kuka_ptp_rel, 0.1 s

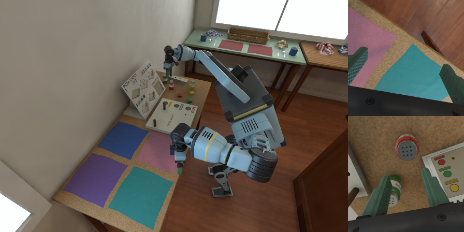R joints 140 70 -94 82 -86 103 -140, 516 -521 932, -1 0 -100, 48 88 0, 46. L joints 0 126 41 105 119 -84 35, 484 353 973, 0 0 -100, 0 100 0, 110. Torso joints 300. Base. Camera 546 836 1749, -5 -72 -69, -100 4 3

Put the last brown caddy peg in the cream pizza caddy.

R: PTP_REL {A1 -0.14, A2 0.51, A3 0.28, A4 -2.97, A5 -1.20, A6 0.30, A7 -2.55}
